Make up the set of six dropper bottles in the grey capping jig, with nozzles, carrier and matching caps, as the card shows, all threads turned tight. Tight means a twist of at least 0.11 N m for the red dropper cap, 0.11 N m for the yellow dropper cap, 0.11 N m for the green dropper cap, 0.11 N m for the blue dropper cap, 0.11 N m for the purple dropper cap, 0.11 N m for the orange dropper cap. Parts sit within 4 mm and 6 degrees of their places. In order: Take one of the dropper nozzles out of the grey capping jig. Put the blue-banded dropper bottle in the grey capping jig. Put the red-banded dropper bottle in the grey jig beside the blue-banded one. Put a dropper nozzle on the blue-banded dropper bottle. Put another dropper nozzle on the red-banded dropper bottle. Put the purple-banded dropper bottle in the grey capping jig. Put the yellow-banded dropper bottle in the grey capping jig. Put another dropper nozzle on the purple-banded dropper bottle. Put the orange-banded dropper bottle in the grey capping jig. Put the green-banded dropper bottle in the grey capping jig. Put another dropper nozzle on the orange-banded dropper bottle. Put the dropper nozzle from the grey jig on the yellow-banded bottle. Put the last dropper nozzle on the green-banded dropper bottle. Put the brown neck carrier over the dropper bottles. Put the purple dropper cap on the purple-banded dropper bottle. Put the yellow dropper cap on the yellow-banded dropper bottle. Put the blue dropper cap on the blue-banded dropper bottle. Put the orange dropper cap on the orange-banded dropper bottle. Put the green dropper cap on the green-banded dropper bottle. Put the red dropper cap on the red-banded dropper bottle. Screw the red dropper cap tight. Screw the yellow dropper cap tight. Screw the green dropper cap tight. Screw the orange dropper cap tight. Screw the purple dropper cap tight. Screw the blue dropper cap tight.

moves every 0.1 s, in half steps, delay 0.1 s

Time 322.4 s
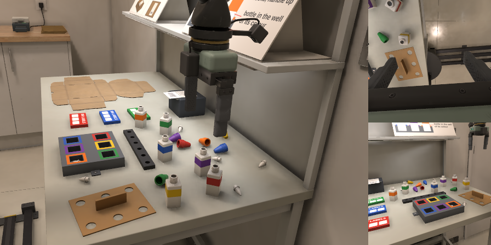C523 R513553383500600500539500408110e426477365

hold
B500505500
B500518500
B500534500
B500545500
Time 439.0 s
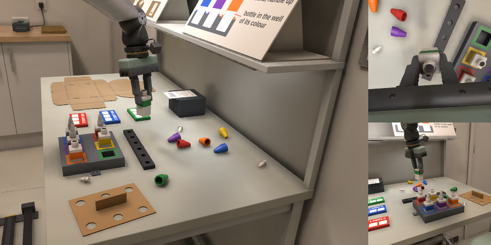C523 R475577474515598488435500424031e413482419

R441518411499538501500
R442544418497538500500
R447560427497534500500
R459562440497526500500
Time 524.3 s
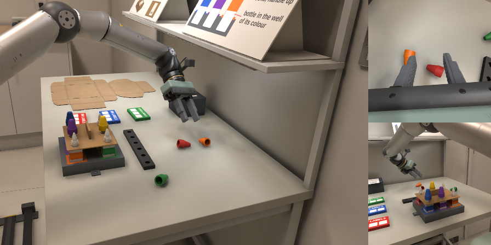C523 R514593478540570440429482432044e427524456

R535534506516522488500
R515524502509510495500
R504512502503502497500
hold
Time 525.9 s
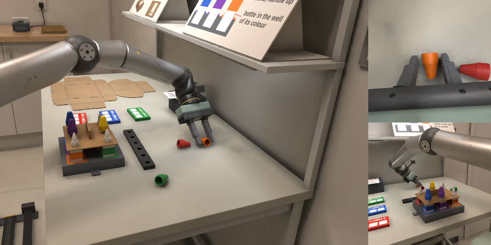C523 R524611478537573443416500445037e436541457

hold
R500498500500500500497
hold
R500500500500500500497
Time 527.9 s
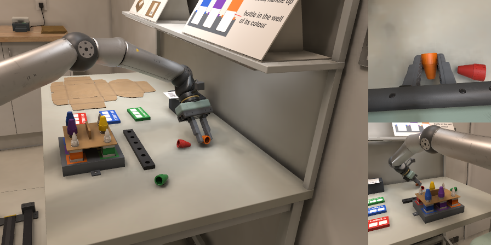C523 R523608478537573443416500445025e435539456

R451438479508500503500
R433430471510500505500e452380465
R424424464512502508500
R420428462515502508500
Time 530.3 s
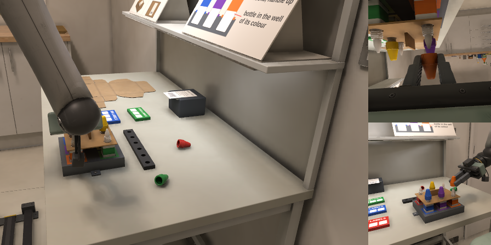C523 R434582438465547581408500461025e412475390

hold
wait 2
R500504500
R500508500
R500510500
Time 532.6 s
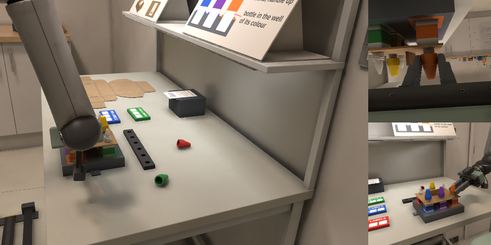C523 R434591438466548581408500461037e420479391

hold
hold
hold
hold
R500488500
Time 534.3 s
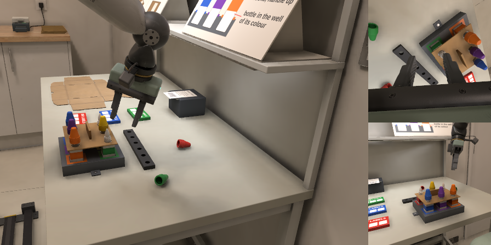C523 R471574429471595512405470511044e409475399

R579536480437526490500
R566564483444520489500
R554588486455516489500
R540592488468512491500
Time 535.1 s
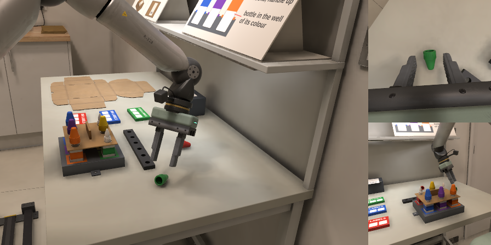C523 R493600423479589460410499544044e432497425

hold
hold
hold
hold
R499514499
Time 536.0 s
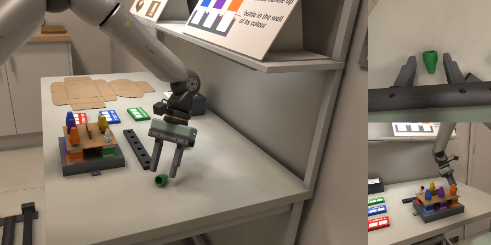C523 R493607422479589459410499544044e434500427

R499520499501500499497
R500510500
R500504500500500500497
hold
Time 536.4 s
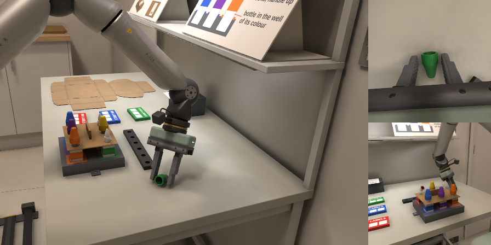C523 R492612422480589460410499544035e436502427

R500498500500500500497
hold
R500500500500500500497
hold
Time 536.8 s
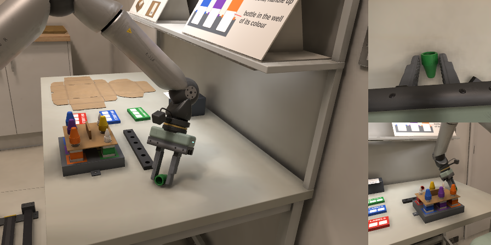C523 R492611422480589460410499544029e436502427

R500500500500500500497
hold
R500500500500500500497
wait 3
R500492500500500500490
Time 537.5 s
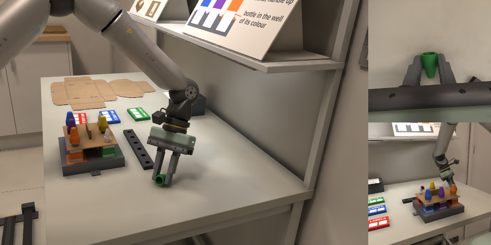C523 R492611422480589460410499544025e436502427

R499484501503498500490
R491474505511496503490
R481466512524494508500
R469462520540488512500
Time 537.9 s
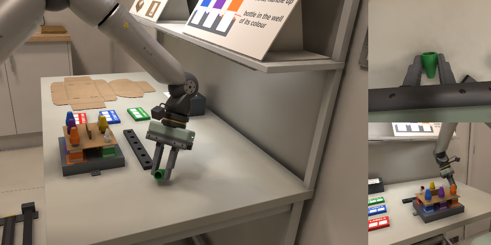C523 R491607423479591465409495542025e434500425

R461462525556482514500
R453464529567480515500
R452466533572480513500
R450466534572478511500
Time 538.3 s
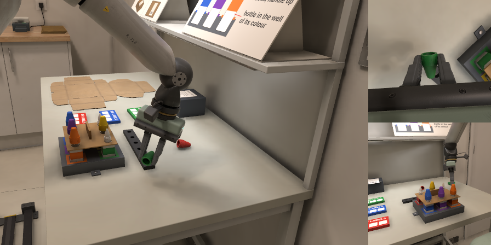C523 R482599429472596503407471521025e430489409

R449464533573480506500
R449464533576482504500
R449464533576482501500
R449464533577484498500
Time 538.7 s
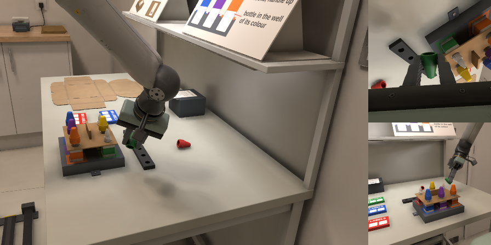C523 R470591436464580549407466488025e427483393

R450464532575486494500
R452466530574490492500
R455468530571494492500
R461478525560496492500
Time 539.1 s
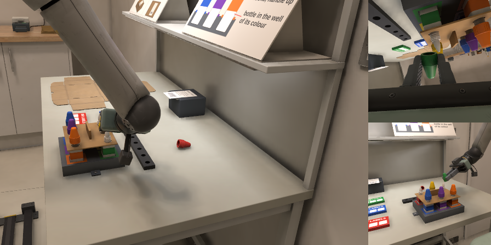C523 R459583443461545581408485464025e429484382

R471490518546498494500
R483500510527500497500
R493504504513500499500
R496504501
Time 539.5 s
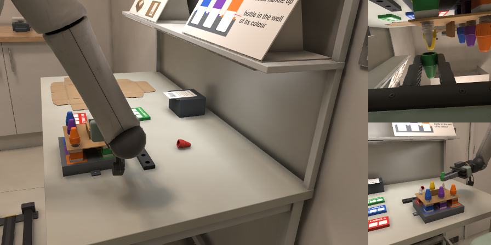C523 R454581447462521590408500461025e436490376

hold
hold
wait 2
R500504500
R500508500
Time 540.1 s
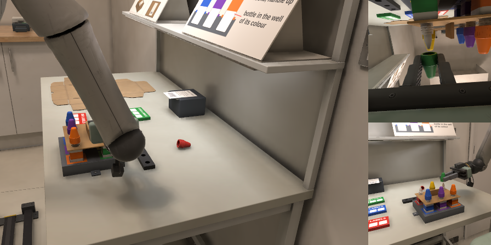C523 R453582447462520590408500461025e437491376

R501510499499500499500
R501512499
R500512500
R500512500497500500500
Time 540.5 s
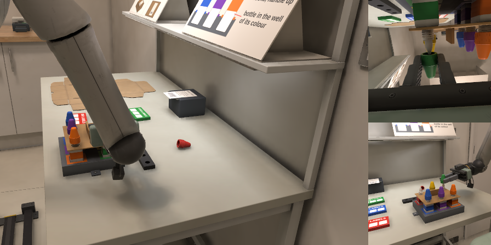C523 R454584447462521590408501461025e438492375

R500510500
R500510500
R500512500
R500512500
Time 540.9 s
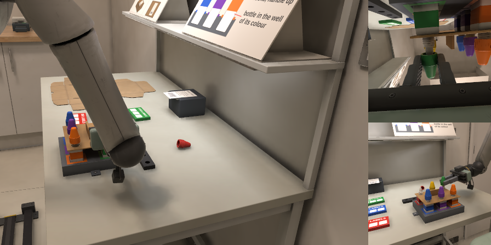C523 R454587447462522590408500461025e439493376

R500512500
R500510500
R500510500
R500510500
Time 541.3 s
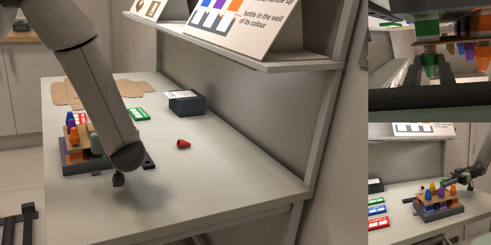C523 R454589447462522590408500461025e441495375

R500510500
hold
R500504500500500500500
hold
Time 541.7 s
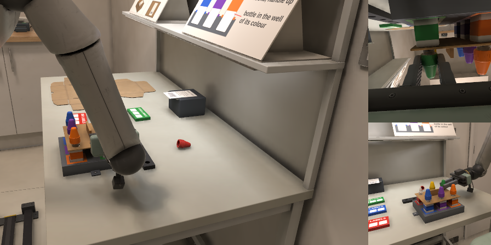C523 R454590447462521590408500461025e443496375

R500500500
hold
hold
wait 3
R500500500500500500512
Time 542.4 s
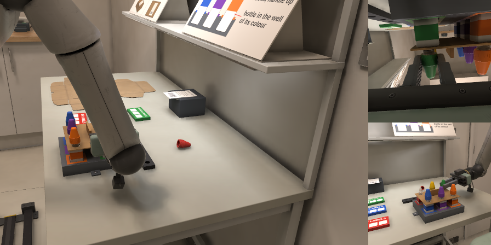C523 R454590447462522590408500461025e442496375

hold
hold
hold
R500490500
R501476501500500497500
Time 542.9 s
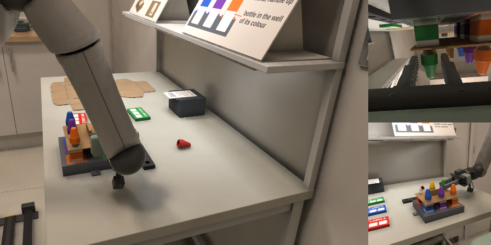C523 R454590447462522590408500461037e442496375

R508454506496498490500
R518436511492496480507
R533438519488492460500
R550450525480488442500
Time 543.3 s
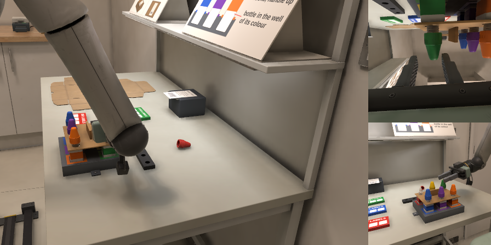C523 R456581448463527589409507459044e434488378

R561470534475480431500
R568490539471474424500
R573500539465468423500
R573500539461462425500
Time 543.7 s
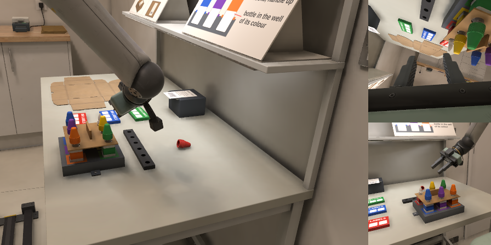C523 R469574455473560575429541442044e421480386

R576502539460454429500
R575504538456452434500
R570518536455452441500
R563536534454454450500
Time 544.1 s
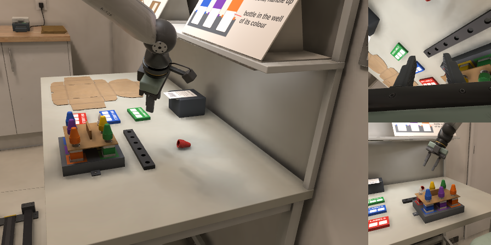C523 R483574462490586550473546416044e420480396

R559566530457458461500
R550590525460464468500
R537596517469472477500
R526588511477478483500
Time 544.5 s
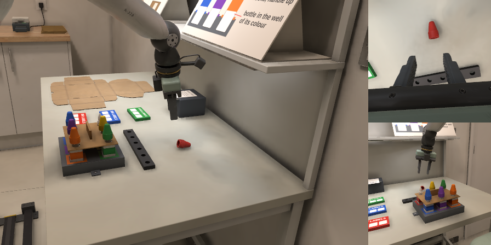C523 R498587471513598517521514403044e427487412

R515566505486488491500
R507542502492496497500
R503518497496498498500
hold
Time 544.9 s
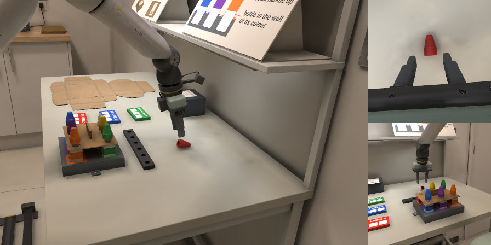C523 R502601473519598507532500405044e432495421

R499502499
hold
hold
hold
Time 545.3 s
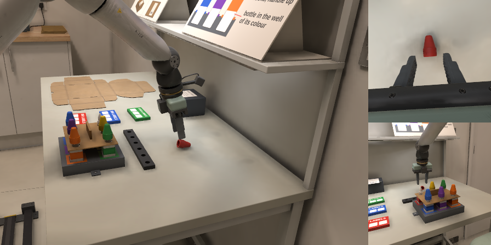C523 R502602473520598506532500405044e432495421

R500512500
R501526499
R501540499
R501544499500500500497
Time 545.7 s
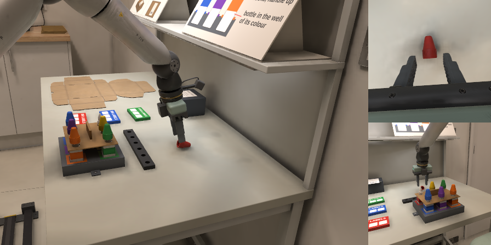C523 R503605473520598506532500405044e433496422

R501534501500500500496
R500520500500502500497
R500508500
R500502500500500500497
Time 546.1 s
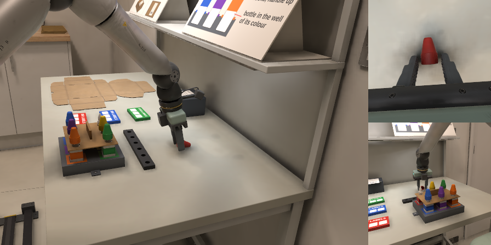C523 R503612473520598506532500405038e435499424

hold
R500500500500500500497
hold
R500500500500500500497
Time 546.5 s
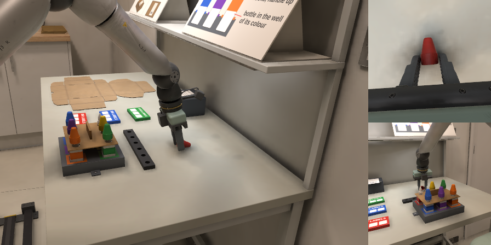C523 R503612473520598506532500405032e435499424

hold
R500500500500500500497
hold
R500500500500500500497
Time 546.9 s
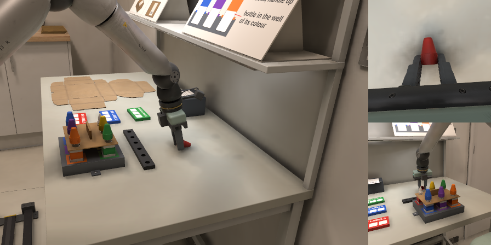C523 R503612473520598506532500405026e435499424

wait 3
R500492500500500500490
R497484503500504500490
R485478516501516501490
R471478534501532501500
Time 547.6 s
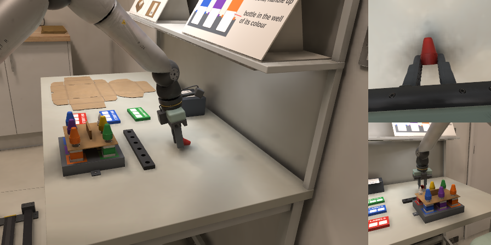C523 R502610473520598506529500404025e434499424

R452484554500552503500
R437492573498568504500
R428500581499578501500
R428504581499578499500
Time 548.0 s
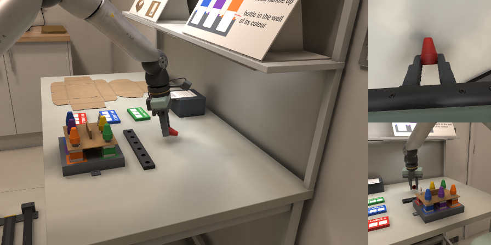C523 R492607484518598499493500400025e426499435

R439506569497566497500
R455512552499550496500
R473514530500532497500
R488514514500514500500
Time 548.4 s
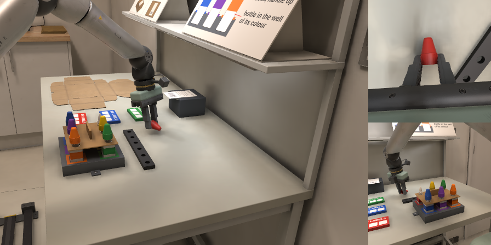C523 R478609500517598488443500418025e415505450

R498514504500504500500
R499514501
R500510500
R500504500
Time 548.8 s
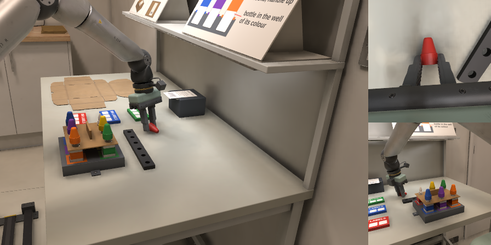C523 R477612501517598487440500420025e414507452

hold
hold
R500500500500500500519
hold
hold
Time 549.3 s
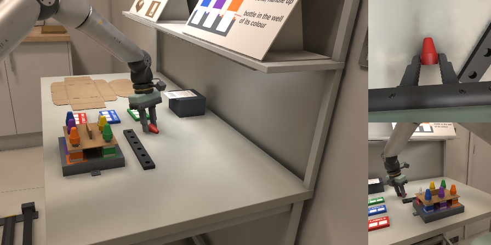C523 R477612501517598487440500420030e415508452

hold
hold
hold
hold
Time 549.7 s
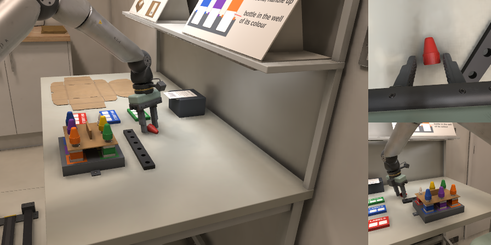C523 R477612501517598487440500420044e415508452

hold
R500490500
R500480500501498501500
R500472500503486506500
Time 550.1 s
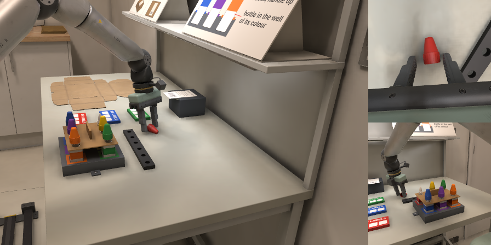C523 R477610501517598488440500420044e414507452

R500470500501470510500
R499474499503450516500
R497482500505436520500
R499486499509426522500
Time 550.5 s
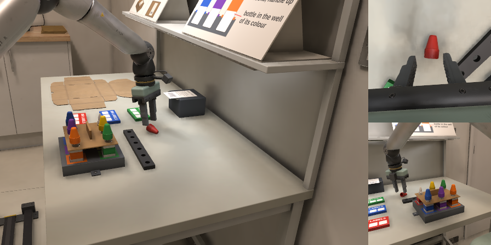C523 R477605501510599494466497406044e418503446

R496490501512420522500
R497492500515418519500
R499494501518418516500
R499494499522420515500
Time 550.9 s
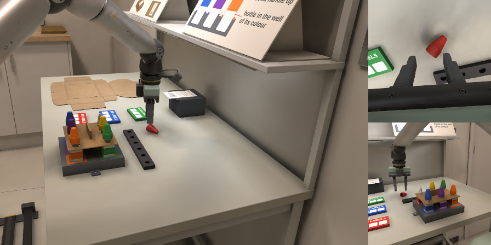C523 R476602501495600505527506404044e428502437

R499494499525420513500
R499494499526420508500e552514450
R500494500531420507500
R500494500534422504500
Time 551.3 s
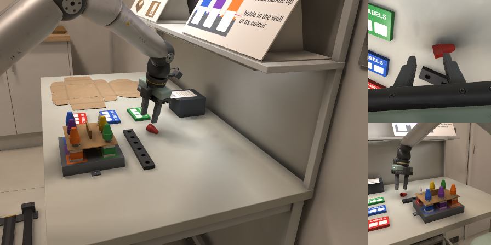C523 R476601501482597515572523434044e439504427

R500494500537424502500
R500494497540424499500
R504494496543426499500
R506492497544428498500
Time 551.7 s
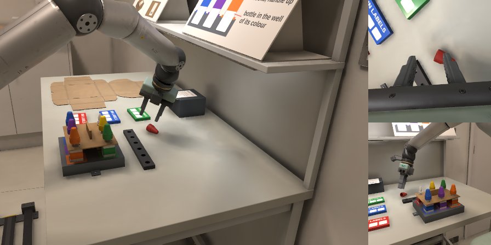C523 R476599501466590528594535503044e449510416

R510494496547430495500
R513494494550434492500
R515496492549438491500
R512504495541450492500
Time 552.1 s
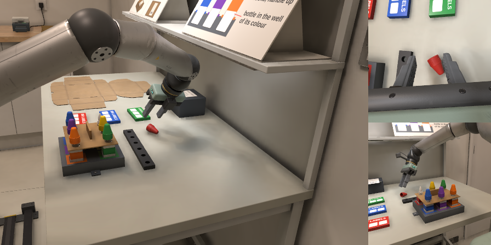C523 R479598500452580537578519560044e459521407

R507510499533462495500
R503512500520478495500
R500512500509490498500
R499508501
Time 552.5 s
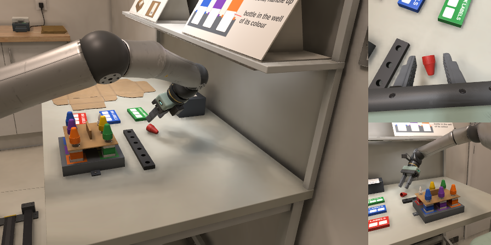C523 R480600499446574541561501579044e464530403

hold
hold
hold
hold
R496512498500496500500
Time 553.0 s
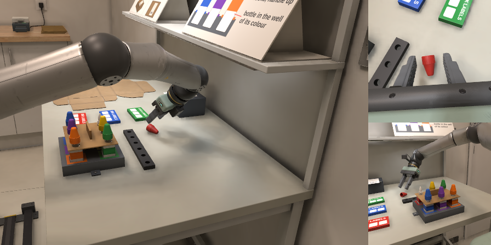C523 R480601499446573540560501580044e464531403

R493526498500492500500
R491538502500492500500
R490542504500494500497
R491532502500496500496
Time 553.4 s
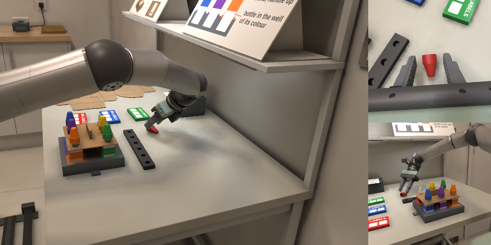C523 R478607500444573538556501583043e465534405

R496520501500500500497
hold
R500502500500500500497
hold
